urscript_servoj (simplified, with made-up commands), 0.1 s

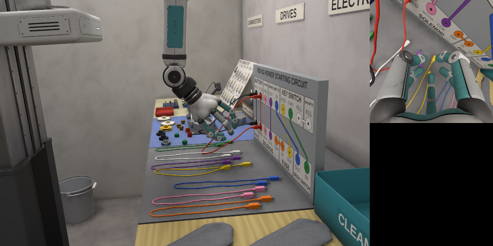R joints -11 67 118 11 -45 110, 558 67 116, 64 -1 -77, -25 -95 -20, 38, tips 0 -27 147, 26 -8 146, 16 22 146, -16 22 147, -26 -9 146. Torso joints 946. Base. Camera 375 -941 416, 5 97 -25, 100 -6 -6
servoj([-0.1976, 1.1668, 2.0658, 0.1862, -0.7871, 1.9156])
rq_move(194)
set_thumb([0.000, -0.027, 0.147])
set_index([0.026, -0.008, 0.146])
set_middle([0.016, 0.022, 0.146])
set_ring([-0.016, 0.022, 0.147])
set_little([-0.026, -0.009, 0.146])
set_torso([0.946])
set_base([0.000, 0.000, 0.0000])

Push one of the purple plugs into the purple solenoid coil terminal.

servoj([-0.1914, 1.2840, 1.9621, 0.1709, -0.7730, 1.9159])
rq_move(193)
set_thumb([0.000, -0.027, 0.146])
set_index([0.026, -0.009, 0.147])
set_little([-0.026, -0.008, 0.146])
set_base([0.000, 0.000, -0.0004])
